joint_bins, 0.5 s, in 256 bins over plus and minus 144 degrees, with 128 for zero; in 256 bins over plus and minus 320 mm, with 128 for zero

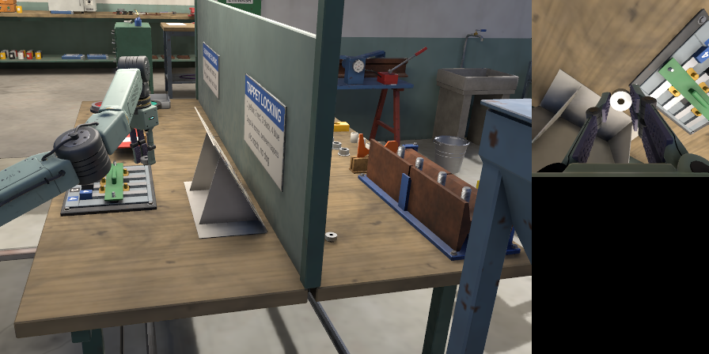R joints 30 108 -78 57 -85 105 -145, 872 -4 191, 10 -2 -100, 11 99 -1, 29. Torso joints 601. Base. Camera -169 -972 675, 81 46 -36, 50 -87 3

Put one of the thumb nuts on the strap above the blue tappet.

117 124 125 124 128 126 126 0 128 128 128 128
